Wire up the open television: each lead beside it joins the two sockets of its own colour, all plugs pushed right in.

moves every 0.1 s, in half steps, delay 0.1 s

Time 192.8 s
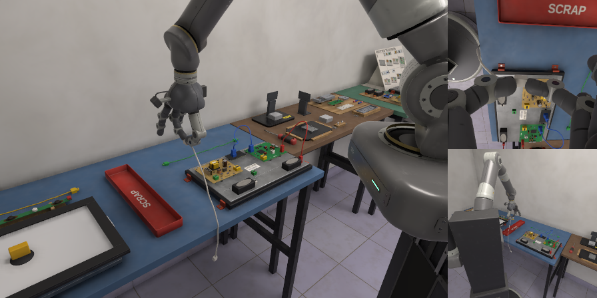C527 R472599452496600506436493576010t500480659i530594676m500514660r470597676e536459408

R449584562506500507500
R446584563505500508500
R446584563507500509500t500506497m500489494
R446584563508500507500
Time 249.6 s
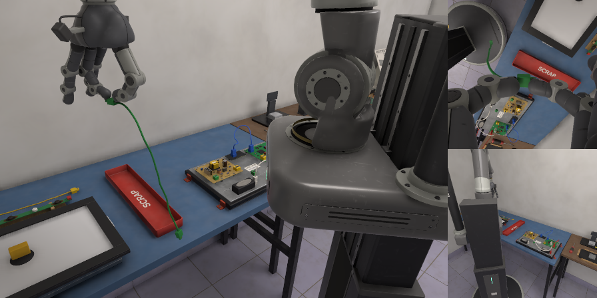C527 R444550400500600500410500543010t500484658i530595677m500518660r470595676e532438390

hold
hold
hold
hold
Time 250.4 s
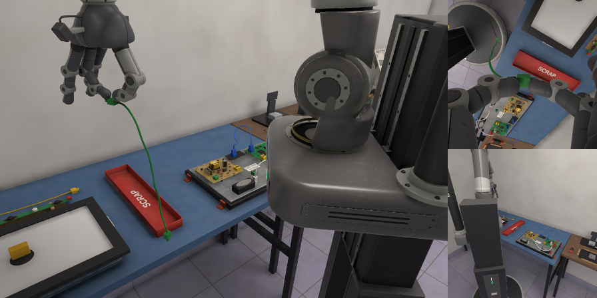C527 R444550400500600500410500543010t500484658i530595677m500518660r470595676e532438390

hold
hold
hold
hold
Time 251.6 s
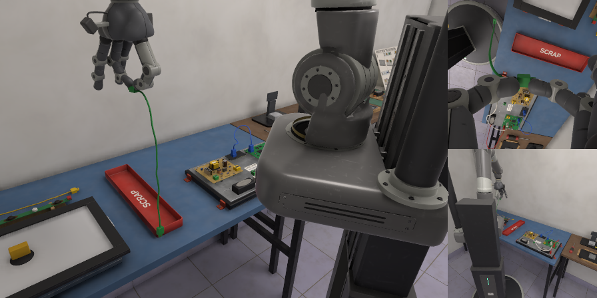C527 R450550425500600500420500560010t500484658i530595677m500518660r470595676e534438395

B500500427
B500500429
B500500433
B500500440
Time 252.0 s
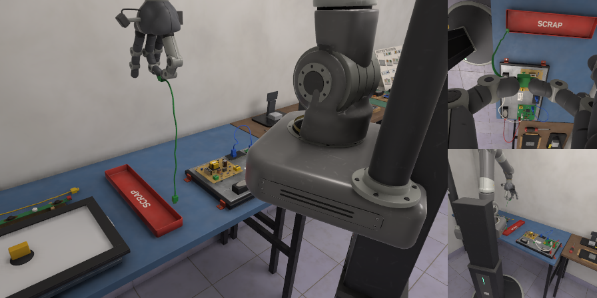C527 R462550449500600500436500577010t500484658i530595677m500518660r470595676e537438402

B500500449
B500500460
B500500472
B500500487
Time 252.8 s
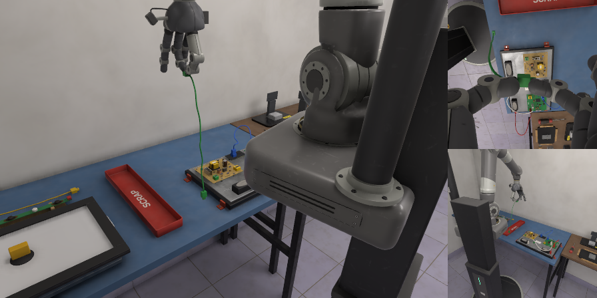C527 R475550460501600499447501585010t500484658i530595677m500518660r470595676e543438404

R505496493502500501500 B448499532
B446498533
B451498532
B460499524
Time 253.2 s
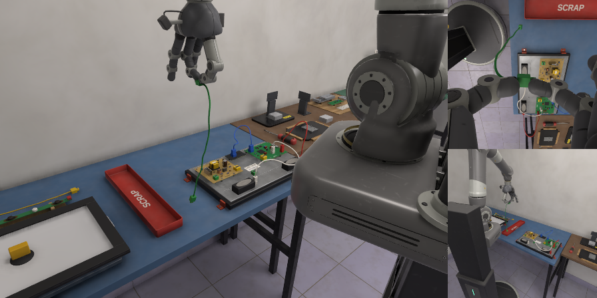C527 R486550436500600500438500579010t500484658i530595677m500518660r470595676e559438389

R499500502 B474499514
R498502506 B489500507
hold
hold
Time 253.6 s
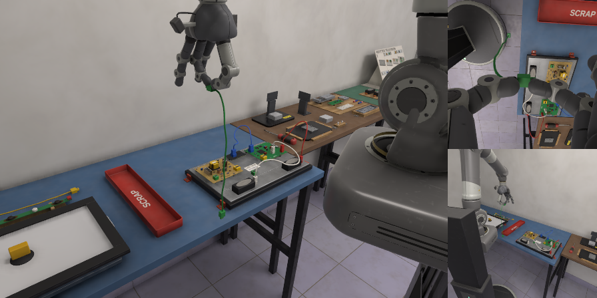C527 R492549427500600501435499576010t500484658i530595677m500518660r470595676e568438381

hold
hold
hold
hold
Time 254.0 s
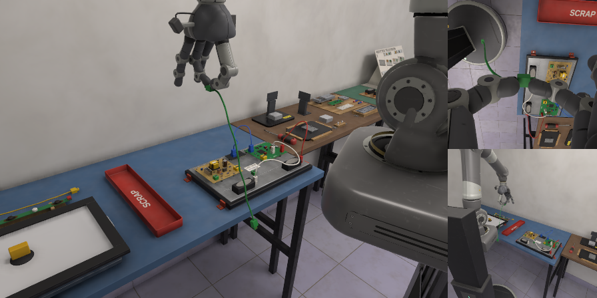C527 R492550428500600500435500576010t500484658i530595677m500518660r470595676e568438381

hold
hold
hold
hold
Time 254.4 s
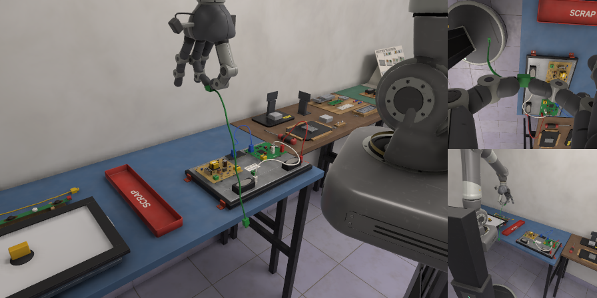C527 R492550428500600500435500576010t500484658i530595677m500518660r470595676e568438381

hold
hold
hold
R499532502
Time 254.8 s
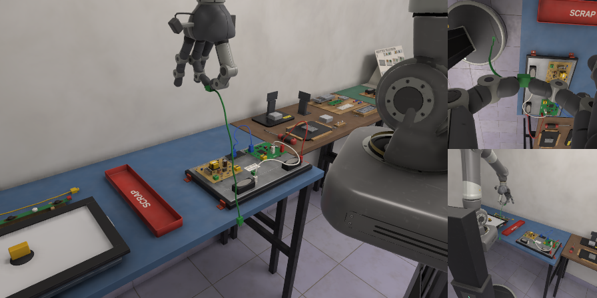C527 R492550428500600500435500576010t500484658i530595677m500518660r470595676e568438381

R499566504
R496592505500502500500
R495606507
R493612508
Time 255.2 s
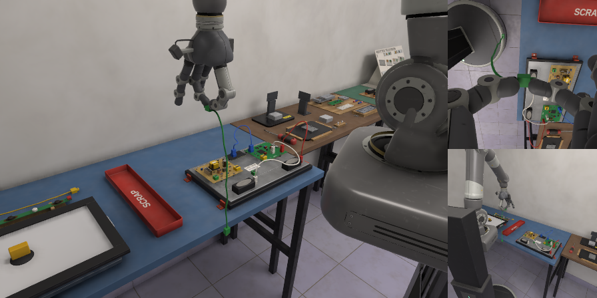C527 R491565429501600500436500577010t500484658i530595677m500518660r470595676e563440387

R489612513
R480606525501500503500
R470602536502500505500
R461596547504500506500
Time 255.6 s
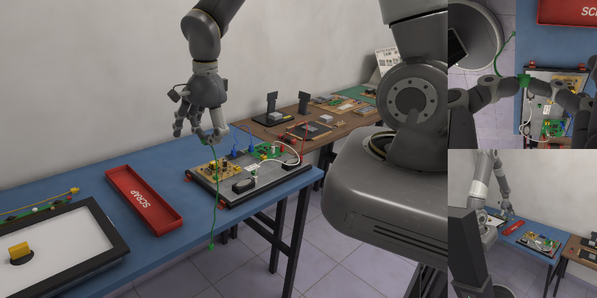C527 R488590433500600500436500577010t500484658i530595677m500518660r470595676e550447401

R455590552507500505500
R451586556507500505500
R450584558506500507500
R450582560506500507500
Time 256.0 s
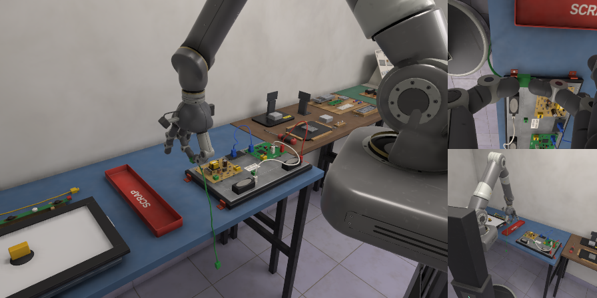C527 R478610444498600503436496577010t500484658i530595677m500518660r470595676e535460414

R452582561506500507500
R450584560506500507500
R448584560509500505500
R448582560509500505500
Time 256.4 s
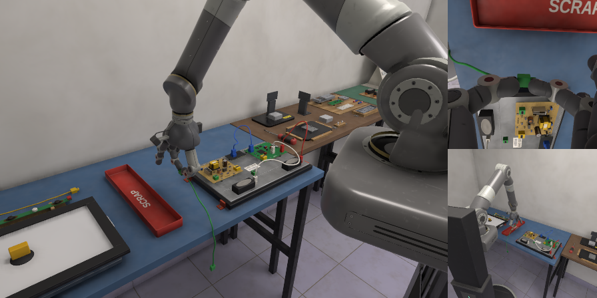C527 R467628458495600507436492577010t500484658i530595677m500518660r470595676e523477424

R450582560506500507500e467590537
R450582560506500507500e473594537
R453582557506500507500e473594526
R462570545e478582518
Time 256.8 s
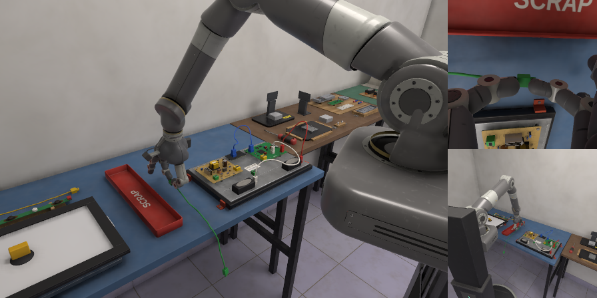C527 R457647470492599510437487576010t500484658i530595677m500518660r470595676e515497432

R474552531e489562513
R487526519
hold
hold
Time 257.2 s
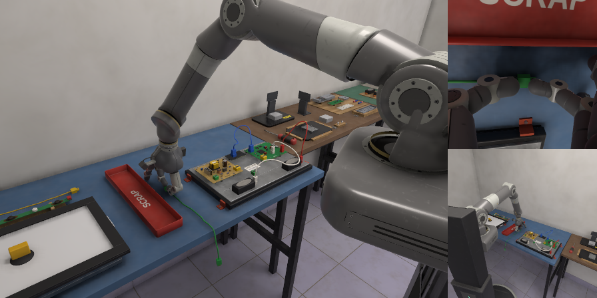C527 R452656476490599511437485576010t500484658i530595677m500518660r470595676e512512435

hold
R500500500
hold
hold
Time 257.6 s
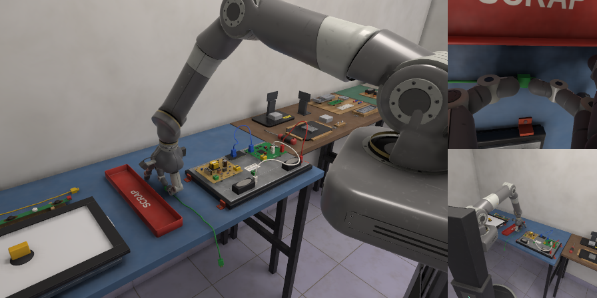C527 R452656476490599512437485576010t500484658i530595677m500518660r470595676e512511435

hold
R500500500502500501500t500503497i500504498m500492496r500503498
Rt500497499i500516491m500499498r500515492
Rt500490500i500520488m500506500r500524485
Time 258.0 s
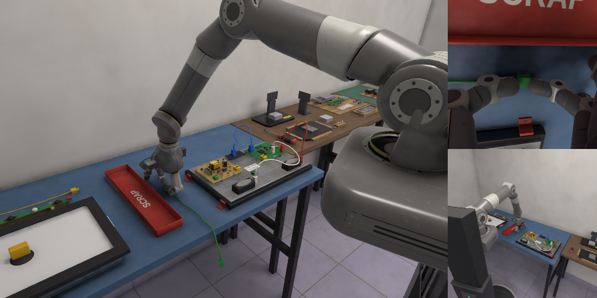C527 R452656476490599512437484576010t500484658i530596676m500517660r470596675e512511435

R500496500t500488501i500525483m500509500
R501492498t500488500m500509501r500515489
R501488496t500490500i500511491r500509493
R503478497t500495500r500506495
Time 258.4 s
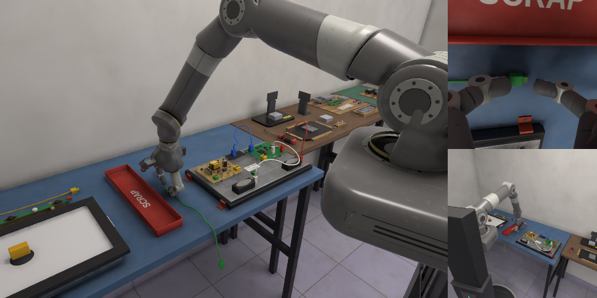C527 R452655476490599513437484576029t500473658i530622659m500525660r470620661e512510435

R503466497t500499500r500504497
R504458495t500502500
R505456493
R503472497
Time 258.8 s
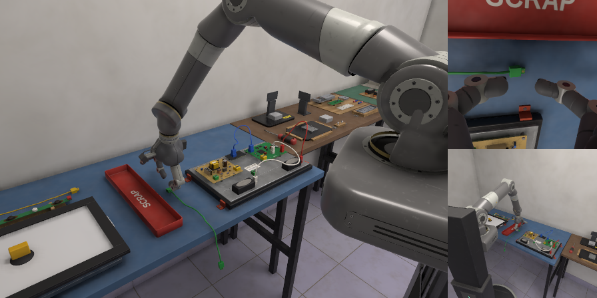C527 R453648475490599513437484576033t500470658i530624657m500526660r470625656e513504434

hold
hold
hold
R501468496501486498500
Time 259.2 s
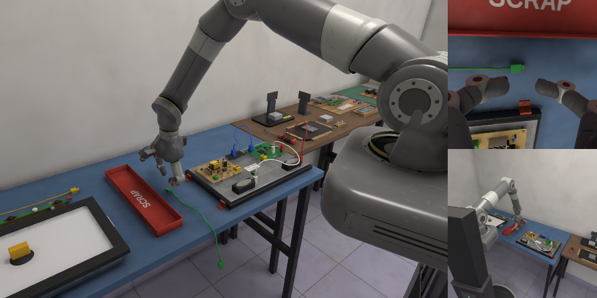C527 R453645475490599512437484576031t500471657i530625657m500526660r470625657e514501433

R507436492502470494500
R518410479501452492500
R532406461500440489500
R554436437500434487500
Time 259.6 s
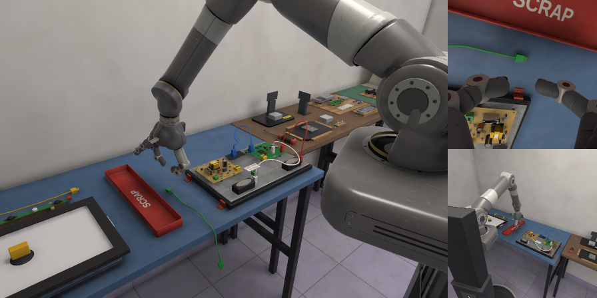C527 R456631471491599511418486555031t500472658i530625657m500526660r470625657e519491432

R571476413498434489500
R578500401498438489500
R580508400499440491500
R581512398497442490500
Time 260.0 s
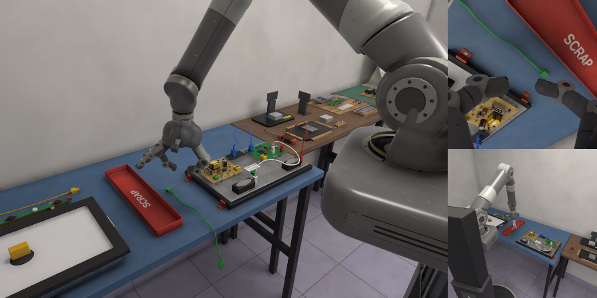C527 R471625452494600508401493510031t500472658i530625657m500526660r470625657e528477428

R580514400497442490500e514472484
R580514400496442492500e510476480
R578512405496446494500
R564516421498454495500
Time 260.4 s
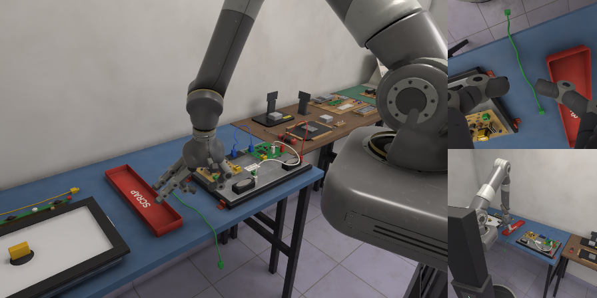C527 R488628430497600504406498465031t500472658i530625657m500526660r470625657e530469423

R548520439499464497500
R540524449498470499500
R538524456500476500500
R526526469502484501500
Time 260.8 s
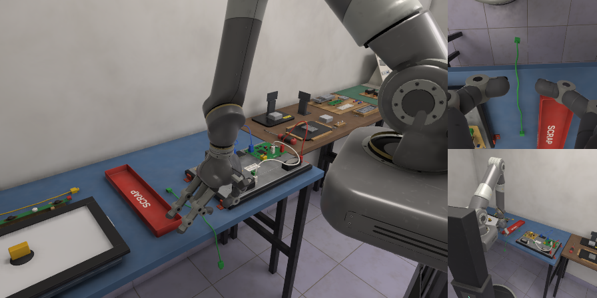C527 R499633416497600502419498441031t500472658i530625657m500526660r470625657e525467414

R514526480501490503500
R509526488503492503500
R511526489503492503500
R509524488503492503500
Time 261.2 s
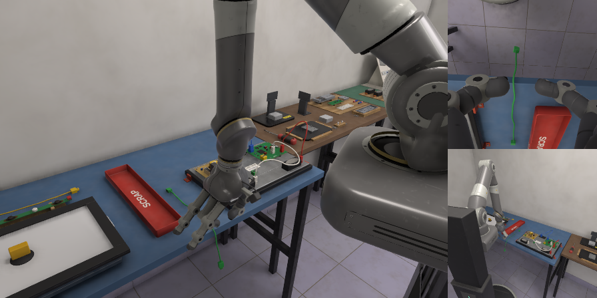C527 R502638412494600503425498434031t500472658i530625657m500526660r470625657e512471398

R508526490505492504500e457534443
R510526491504492506500
R511532489504494506500
R507554492507496509500
